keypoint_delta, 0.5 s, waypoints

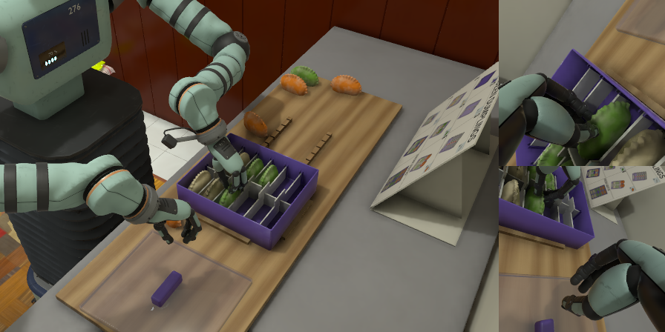R -123 715 576, 0 100 0, 94 0 33, 15, tips 13 26 105, 18 53 106, 3 53 105. L -35 757 746, -1 100 8, -80 -5 59, 2, tips 13 -33 105, 18 -48 105, 3 -46 106. Base. Camera 842, 1 68 73, 100 -1 0

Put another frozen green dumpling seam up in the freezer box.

R500500500496500498504500501t500500500i500500500m500500500 L500445499503500498496499504t500496499i500503499m500502499 B500500500
